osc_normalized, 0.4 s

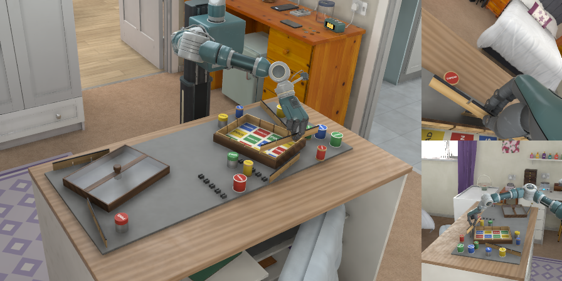R 726 -113 1054, 0 -1 -100, 100 -2 0, 0, tips 15 40 124, 23 53 126, 6 54 126, -10 43 56, -22 42 51. Base. Camera 1774 -1194 1913, -70 49 -52, 55 83 4

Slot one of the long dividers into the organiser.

[-0.117, -0.068, -0.007, -0.014, -0.018, -0.334, 1.00, 0.000, 0.000, 0.000, 0.000, 0.000, 0.000, 0.000, 0.000, 0.000, 0.000, 0.000, 0.000, 0.000, 0.000, 0.000, 0.000, 0.002, 0.000]
